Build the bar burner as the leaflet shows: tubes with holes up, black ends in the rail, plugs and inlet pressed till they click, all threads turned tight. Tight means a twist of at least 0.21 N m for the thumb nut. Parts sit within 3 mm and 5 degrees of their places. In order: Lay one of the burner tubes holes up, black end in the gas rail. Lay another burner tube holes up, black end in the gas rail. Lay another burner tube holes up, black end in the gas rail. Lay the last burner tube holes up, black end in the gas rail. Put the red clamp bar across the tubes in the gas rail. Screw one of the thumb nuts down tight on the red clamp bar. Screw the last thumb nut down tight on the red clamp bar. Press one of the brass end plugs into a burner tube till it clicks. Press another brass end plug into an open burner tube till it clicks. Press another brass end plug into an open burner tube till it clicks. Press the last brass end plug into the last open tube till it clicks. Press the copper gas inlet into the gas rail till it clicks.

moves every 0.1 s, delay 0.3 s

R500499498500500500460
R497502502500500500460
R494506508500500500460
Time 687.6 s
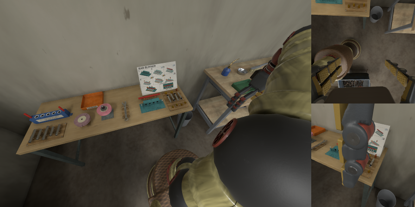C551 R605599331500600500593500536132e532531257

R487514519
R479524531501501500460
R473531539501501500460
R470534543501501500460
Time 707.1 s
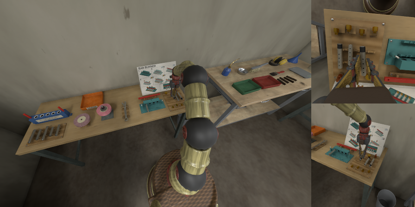C551 R542691432500600500415500447018e540567340

R467497479499447500500
R467498480499447501500
R467498479499447501500
R467498479500447500500
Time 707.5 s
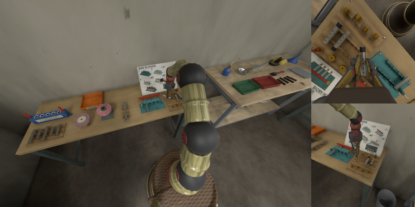C551 R528689424501600500475500403018e534563334

R467497479500447500500
R468497479499447500500
R468498480499447501500
R468500480499448501500
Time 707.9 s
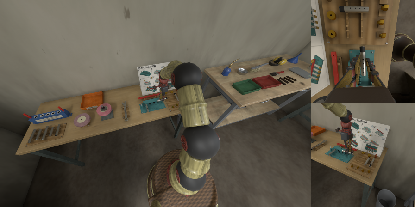C551 R514689416501600500552500415018e527559329

R469501480500449501500
R473505482500455500500
R479510485500463500500
R486514491500475501500
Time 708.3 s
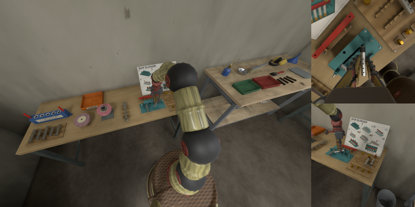C551 R500689407501600500597499477018e522557324

R492518495500486501500
R497517497500493501500
R500513498
R502505499
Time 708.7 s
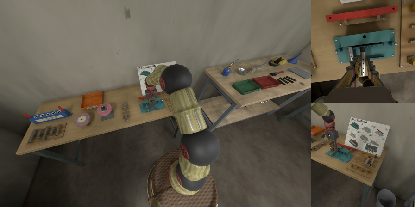C551 R492694402501600500597500525018e518559325

hold
hold
hold
hold
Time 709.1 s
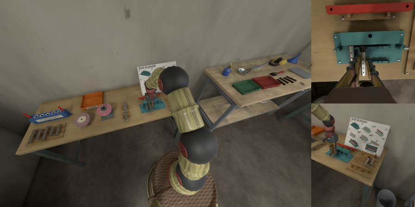C551 R491700402500600500596500529018e518561326

hold
hold
R502499500
hold
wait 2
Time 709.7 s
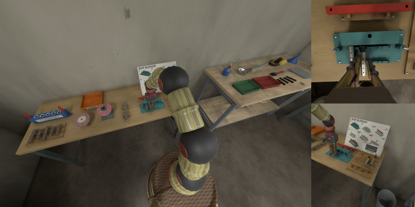C551 R491700402500600500596500529018e518561326

R501499500
R501501500
R501502501499501500500
R500500502
R499498504500500500500
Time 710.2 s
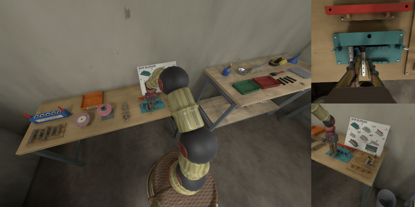C551 R491700402500600500596500529018e518561327

R499498504
R500498504
R500498504
R500498505
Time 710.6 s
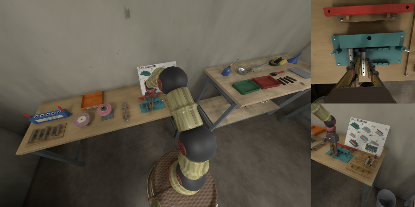C551 R491701404500600499596500528018e517563328

R499499504
R499498504
R500498503
hold
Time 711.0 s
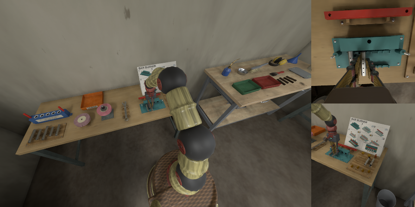C551 R490701406500600499596500528018e517564330

hold
R500498501501500500510
R500498501501500500507
hold
hold
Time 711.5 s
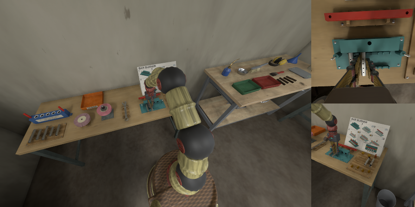C551 R490701407500600499596500528018e516564331

R501498500
hold
hold
hold
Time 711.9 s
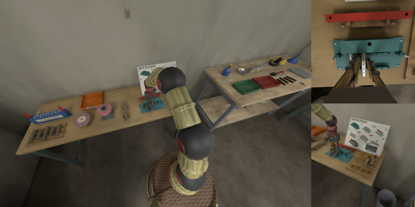C551 R490701407500600499596500528025e516564330

hold
R501491499
R502484500500500500503
R507478502
R515477505
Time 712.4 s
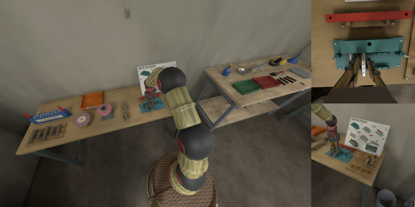C551 R490700407500600500596500528025e517563330

R530480513
R545486520
R555492524
R558496526
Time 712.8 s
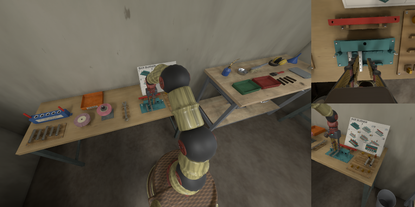C551 R496691410500600500596500528028e521560328

R558499526
R558500526
R558500526
R557500525
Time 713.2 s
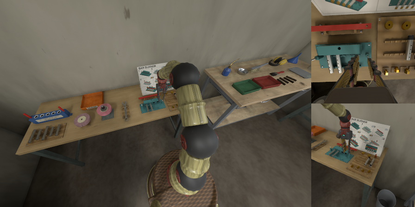C551 R520690421499600499596501528028e531562334

R554500524
R549501521
R538504516
R526506511
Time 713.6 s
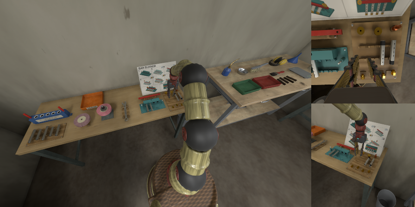C551 R544690433499600499596501528028e542568341

R513508506
R504508501
R500504499
hold
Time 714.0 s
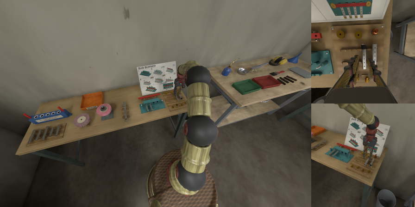C551 R557694438499600499596501528028e547573346

R499498499
hold
hold
hold
R499498498
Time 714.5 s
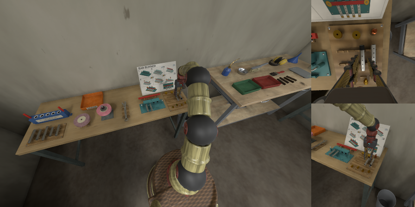C551 R557695438500600500596500528028e548574346

R498498497
hold
hold
hold
R499502499
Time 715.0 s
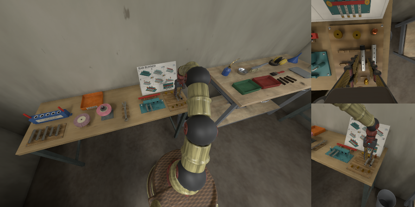C551 R557695438500600500596500528028e547574346

R499506499
R499510499
R499511499
R499509499
R500505499
